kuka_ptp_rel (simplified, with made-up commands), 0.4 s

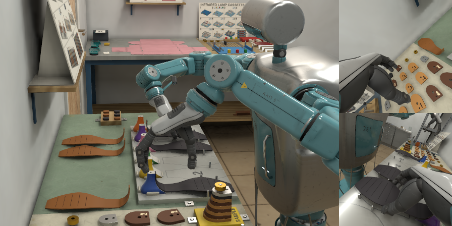R joints 91 65 -80 108 126 -78 -44, 400 -225 42, -40 2 -92, 1 100 2, 62, tips 15 3 125, 24 83 125, 7 77 126. L joints 124 82 -81 118 83 -84 37, 497 382 207, 0 0 -100, -100 -1 0, 80, tips 15 1 124, 24 -94 125, 6 -94 125. Torso joints 164. Base. Camera 597 1209 602, -12 -94 -32, -99 12 2

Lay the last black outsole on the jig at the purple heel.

R: PTP_REL {A1 -0.68, A2 -0.14, A3 -0.17, A4 -0.28, A5 -0.41, A6 0.42, A7 -0.54}
R: GRIP(48.7)
L: GRIP(80.2)
